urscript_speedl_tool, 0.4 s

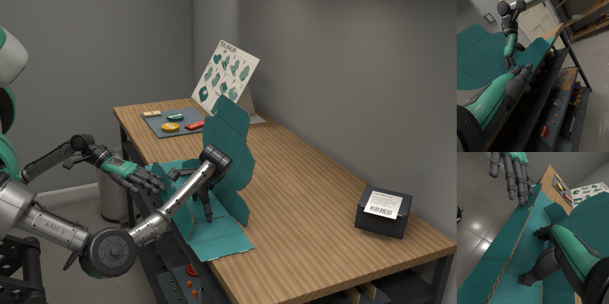R -62 657 1065, 6 100 4, -35 -2 94, 96, tips 16 -9 122, 21 106 124, 2 107 125, -13 107 121, -28 105 102. L -264 675 1128, 31 94 -12, -88 33 34, 29, tips 56 -104 74, 27 -143 97, 4 -153 102, -14 -143 101, -39 -123 85. Base. Camera 1452, 0 42 91, 100 -1 0

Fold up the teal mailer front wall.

speedl(in_tool([0.000, 0.000, 0.000, 0.00, 0.00, 0.00]), a=5) # right
rq_move(0) # right
set_thumb([0.000, 0.000, 0.000]) # right
set_index([0.000, 0.000, 0.000]) # right
set_middle([0.002, -0.002, 0.001]) # right
set_ring([0.000, 0.000, 0.000]) # right
set_little([0.000, 0.000, 0.000]) # right
speedl(in_tool([-0.040, -0.018, 0.030, -0.17, -0.01, -0.01]), a=5) # left
rq_move(177) # left
set_thumb([0.000, 0.000, 0.000]) # left
set_index([0.000, 0.000, 0.000]) # left
set_middle([0.000, 0.000, 0.000]) # left
set_ring([-0.006, -0.008, -0.009]) # left
set_little([-0.002, 0.001, 0.002]) # left
set_base([0.000, 0.000, 0.000])
